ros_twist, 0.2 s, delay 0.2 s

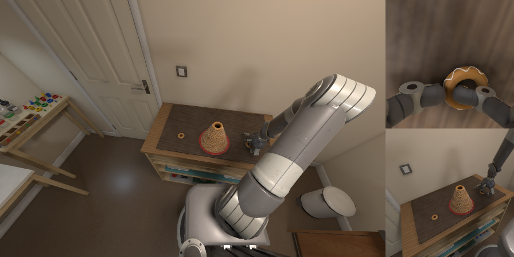R 486 -273 34, 17 0 -99, 99 1 17, 7, tips 0 -17 158, 30 106 171, 0 13 161, -30 100 173. Base. Camera 15 156 872, 61 0 -79, 0 -100 0

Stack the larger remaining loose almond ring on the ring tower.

twist: {linear: {x: 0.007, y: 0.054, z: 0.107}, angular: {x: 0.00, y: 0.00, z: 0.00}}
gripper: {position: 0.000}
thumb: {thumb_x: 0.000, thumb_y: 0.000, thumb_z: 0.000}
index: {index_x: 0.000, index_y: -0.006, index_z: 0.004}
middle: {middle_x: 0.000, middle_y: 0.000, middle_z: 0.000}
ring: {ring_x: 0.000, ring_y: 0.000, ring_z: 0.000}
cmd_vel: {linear: {x: 0.000, y: 0.000}, angular: {z: 0.00}}
